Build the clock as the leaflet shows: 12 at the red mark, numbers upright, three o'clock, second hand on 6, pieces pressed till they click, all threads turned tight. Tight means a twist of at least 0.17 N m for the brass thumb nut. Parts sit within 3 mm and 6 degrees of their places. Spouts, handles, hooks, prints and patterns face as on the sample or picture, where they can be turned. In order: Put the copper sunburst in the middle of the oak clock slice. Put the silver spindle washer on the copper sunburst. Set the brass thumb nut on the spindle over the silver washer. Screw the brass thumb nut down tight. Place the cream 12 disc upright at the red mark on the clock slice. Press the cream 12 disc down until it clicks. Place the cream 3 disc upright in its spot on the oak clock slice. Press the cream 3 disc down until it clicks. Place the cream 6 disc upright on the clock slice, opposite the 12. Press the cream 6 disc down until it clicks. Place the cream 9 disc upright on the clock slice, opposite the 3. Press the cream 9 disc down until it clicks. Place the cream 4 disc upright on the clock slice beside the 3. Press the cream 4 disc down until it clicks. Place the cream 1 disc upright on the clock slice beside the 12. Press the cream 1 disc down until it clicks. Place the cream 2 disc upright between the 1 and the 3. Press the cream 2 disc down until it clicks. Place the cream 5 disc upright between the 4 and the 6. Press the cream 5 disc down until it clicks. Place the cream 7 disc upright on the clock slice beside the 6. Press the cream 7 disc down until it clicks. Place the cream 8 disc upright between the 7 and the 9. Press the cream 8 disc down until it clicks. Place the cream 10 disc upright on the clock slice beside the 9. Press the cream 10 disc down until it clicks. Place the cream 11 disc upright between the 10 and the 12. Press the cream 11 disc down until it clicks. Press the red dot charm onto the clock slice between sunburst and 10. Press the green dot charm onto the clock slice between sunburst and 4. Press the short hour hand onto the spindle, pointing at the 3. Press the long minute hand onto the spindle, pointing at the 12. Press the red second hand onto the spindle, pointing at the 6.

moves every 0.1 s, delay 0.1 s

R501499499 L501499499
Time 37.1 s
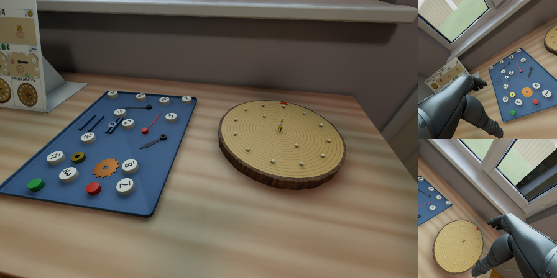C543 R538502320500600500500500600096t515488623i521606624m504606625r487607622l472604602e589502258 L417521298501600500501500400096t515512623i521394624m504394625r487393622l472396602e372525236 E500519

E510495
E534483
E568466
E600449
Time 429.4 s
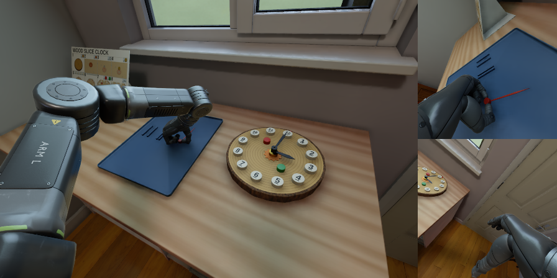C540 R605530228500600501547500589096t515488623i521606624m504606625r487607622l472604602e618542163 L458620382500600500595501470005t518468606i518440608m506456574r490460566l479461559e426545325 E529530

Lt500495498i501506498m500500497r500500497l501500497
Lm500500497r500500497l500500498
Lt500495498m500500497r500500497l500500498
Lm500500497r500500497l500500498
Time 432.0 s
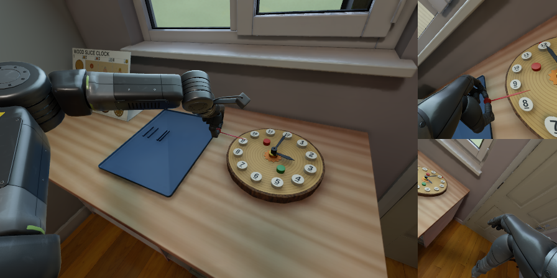C540 R606531228500600501547499589096t515488623i521606624m504606625r487607622l472604602e618543163 L496599368499600500469500405003t518466606i519441608m507455563r490458556l478458551e415535319 E529530

L534498487500542499500e507506504
L535498486500543500500e513506507
L535498487500542500500e518510509
L535498486499543499500e522516511
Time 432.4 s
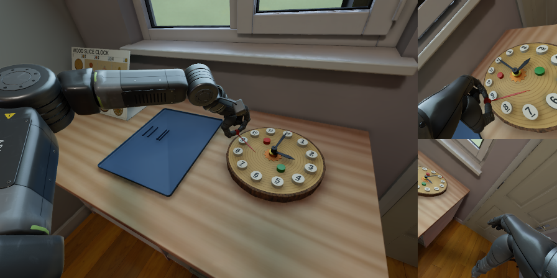C540 R605530228500600500547500589096t515488623i521606624m504606625r487607622l472604602e618542163 L511598363499600500420500439003t517466606i519441608m507455563r490458556l478458551e418537320 E529530

L534500486499543499500e527520512
L533501487500542499500
L534503487500542499500
L531503487500539500500
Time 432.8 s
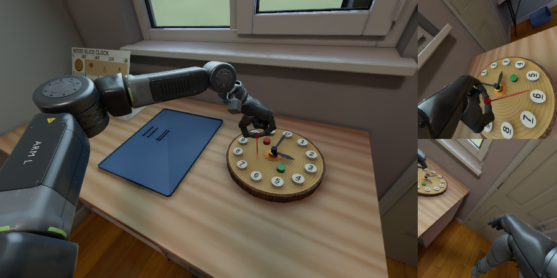C540 R606530228500600500547500589096t515488623i521606624m504606625r487607622l472604602e618542163 L525598358500600500400500495003t517466606i519441608m507455563r490458556l478458551e429544326 E529530

L527505488500534500500r500499499
L519508492501524499500e534511502
L511511495500515499500t501492497
L503509498
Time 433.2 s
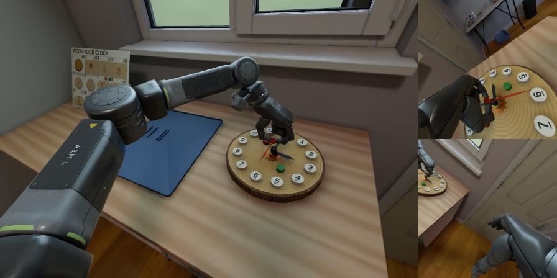C540 R605530228500600501547500588096t515488623i521606624m504606625r487607622l472604602e618542163 L536602354500600500408500538003t517466606i519441608m507455563r490457556l478458551e447552328 E529530

L500506499500502500500
L499502500
hold
hold
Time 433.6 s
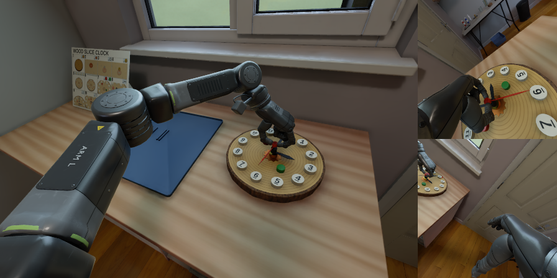C540 R605530228500600501547499589096t515488623i521606624m504606625r487607622l472604602e618542163 L536604353500600499408500540003t517466606i519441608m507455563r490457556l478458551e449553328 E529530

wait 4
L498499500501499500500
L498499499
L498499499501499500500
hold
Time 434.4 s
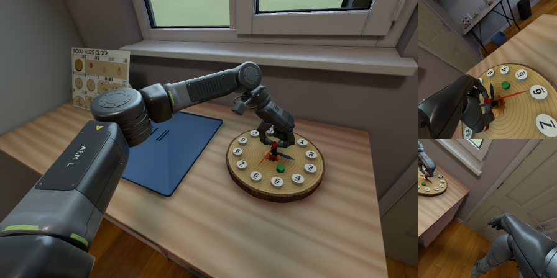C540 R605530228500600501547500589096t515488623i521606624m504606625r487607622l472604602e618542163 L536604353500600500408500539003t517466606i519441608m507455563r490457556l478458551e448553328 E529530

hold
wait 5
L499500499499499500500
L499501499
L499502499
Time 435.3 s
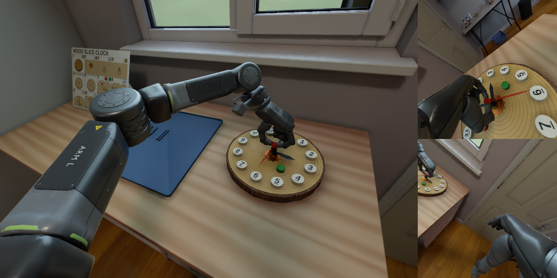C540 R605530228500600501547500589096t515488623i521606624m504606625r487607622l472604602e618542163 L536604353500600500407500538003t517466606i519441608m507455563r490457556l478458551e448553328 E529530

L499503500
L498503500
hold
hold
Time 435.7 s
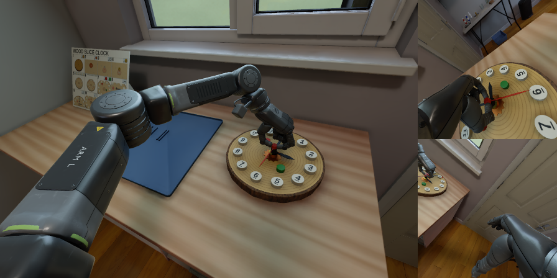C540 R605530228500600501547500589096t515488623i521606624m504606625r487607622l472604602e618542163 L536606353500600500407500538003t517466606i519441608m507455563r490457556l478458551e448554328 E529530

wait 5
Lt501490496i502512494
L499500499t502483491i503518489m500500501r500500501
Lt503479487i504521485
Lt503478487
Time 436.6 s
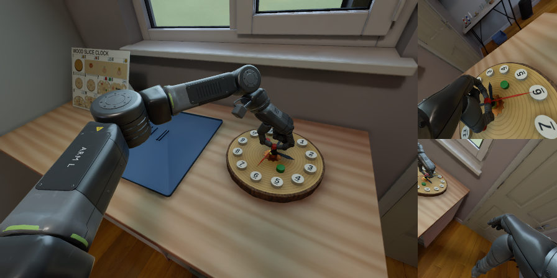C540 R605530228500600501547500589096t515488623i521606624m504606625r487607622l472604602e618542163 L536606353500600500407500538003t517466606i519442608m506455564r490457556l478458551e447554328 E529530

Li504522485m500500499
Lr500500499
Li505522484
hold
hold
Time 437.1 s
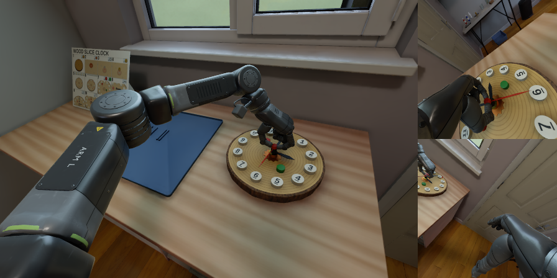C540 R605530228500600501547500589096t515488623i521606624m504606625r487607622l472604602e618542163 L536606353500600500407500538003t517466606i518442608m507455563r490457556l478458551e448554328 E529530

L499502500
L499503500
L499504500
L499505500
L498506500
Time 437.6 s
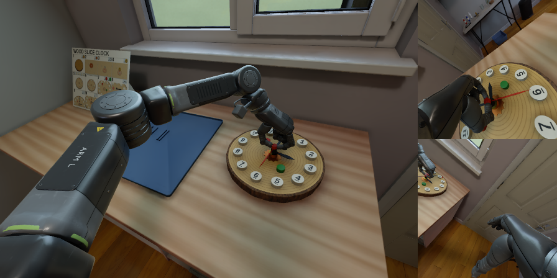C540 R606530228500600501547499589096t515488623i521606624m504606625r487607622l472604602e618543164 L536606353500600500407500538003t517466606i518442608m507455563r490457556l478458551e448555329 E529530

L498505500500500500500
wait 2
L498507500
L498509500
L498510500
L498511500
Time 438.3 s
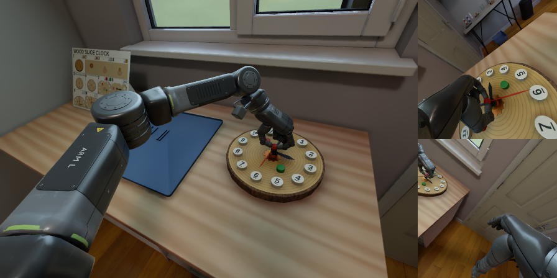C540 R605530228500600501547499588096t515488623i521606624m504606625r487607622l472604602e618543164 L536606354501600500407501538003t517466606i518442608m507455563r490457556l478458551e448555329 E529530

hold
Lt503477487i505522486
hold
hold
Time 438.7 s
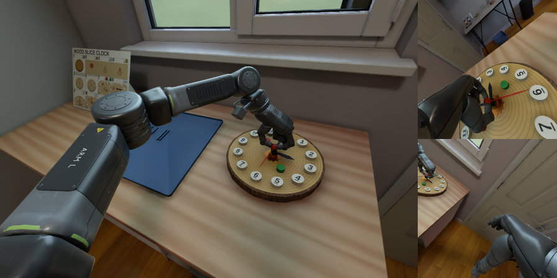C540 R605531228500600501547499588096t515488623i521606624m504606625r487607622l472604602e618543164 L537606354501600500407501537003t517466606i518441608m507455563r490457556l478458551e448555329 E529530

L498512500
L498514500
L498515500
L498515500
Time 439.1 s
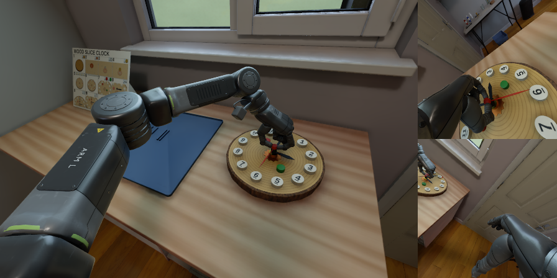C540 R606530228500600501547499588096t515488623i521606624m504606625r487607622l472604602e618543164 L537606354501600500407501537003t517466606i518442608m507455563r490457556l478458551e448555329 E529530

L498516500
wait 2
L498512500t501488494i502512494
L498508500t500500501i500501500
L498504500t500501500i500499500
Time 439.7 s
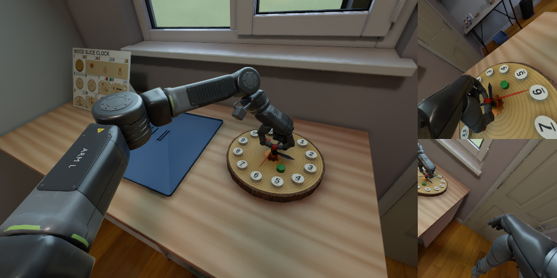C540 R606531228500600501547499588096t515488623i521606624m504606625r487607622l472604602e618543164 L536606354501600500407501537003t517466605i518441607m507455563r490457556l478458551e448556329 E529530

L498500500t500502500
L499499500t500503500i500498501
L499498500t500504500i500497501
Lt500507502i499492500m500501504r500500503l501502502
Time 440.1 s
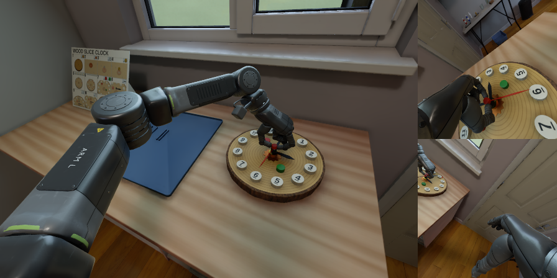C540 R605530228500600501547500589096t515488623i521606624m504606625r487607622l472604602e618542163 L536606353500600500407500538008t517470605i518439608m507455563r490457556l478458551e448555328 E529530

L498497499t500504501i499494500m500502507r500501504l501502503
L499497499t500501500m500502508r500502507l501502506
Lm500500506
Lt500499500m500499505r500500504l500501503
